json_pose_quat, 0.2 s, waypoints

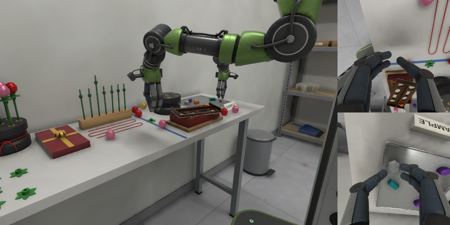R 429 -374 46, 0 4 -100, -2 100 4, 27, tips 0 -23 146, 12 22 146, -12 22 146. L 492 235 122, -4 2 -100, 88 -48 -4, 11, tips 0 15 145, 12 -13 146, -12 -14 147. Base. Camera 63 819 334, 50 -81 -31, -85 -52 -1
{"right": {"position": [0.429, -0.374, 0.046], "rotation": [0.001, -0.011, 1.000, 0.020], "gripper": 0.027, "thumb": [0.000, -0.023, 0.146], "index": [0.012, 0.022, 0.146], "middle": [-0.012, 0.022, 0.146]}, "left": {"position": [0.492, 0.235, 0.122], "rotation": [0.017, -0.860, -0.509, 0.011], "gripper": 0.011, "thumb": [0.000, 0.015, 0.145], "index": [0.012, -0.013, 0.146], "middle": [-0.012, -0.014, 0.147]}, "base": [0.000, 0.000, 0.000]}

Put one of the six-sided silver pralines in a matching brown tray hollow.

{"right": {"position": [0.429, -0.373, 0.032], "index": [0.012, 0.021, 0.146]}}
